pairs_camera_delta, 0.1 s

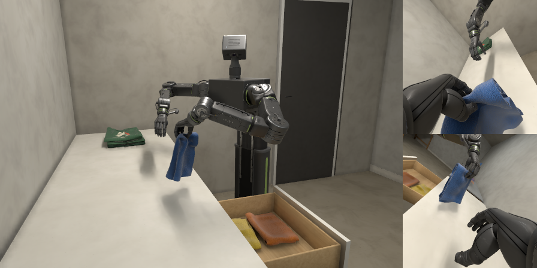R -205 4 1517, 1 100 3, -3 3 -100, 53, tips 13 7 105, 18 72 105, 3 73 105, -10 73 102, -24 75 92. L -76 21 1241, -14 92 37, 74 34 -57, 7, tips 14 -34 102, 19 -54 106, 3 -53 105, -11 -49 104, -23 -47 92. Base. Camera 1372, -2 -97 -24

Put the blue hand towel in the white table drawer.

R: position x=+1 y=-1 z=+0 rotation rx=-0.1 ry=+0.0 rz=+0.0 grip=+1 thumb thumb_x=+0 thumb_y=+0 thumb_z=+0 index index_x=+0 index_y=+0 index_z=+0 middle middle_x=+0 middle_y=+0 middle_z=+0 ring ring_x=+0 ring_y=+0 ring_z=+0 little little_x=+0 little_y=+0 little_z=+0 | L: position x=+1 y=-1 z=+0 rotation rx=-0.1 ry=-0.1 rz=+0.0 grip=-7 thumb thumb_x=+5 thumb_y=-33 thumb_z=-21 index index_x=-3 index_y=+25 index_z=-11 middle middle_x=+1 middle_y=+13 middle_z=-6 ring ring_x=+1 ring_y=+3 ring_z=-1 little little_x=+0 little_y=+0 little_z=+0 | base forward=-10 left=+59 turn_left=+4.4
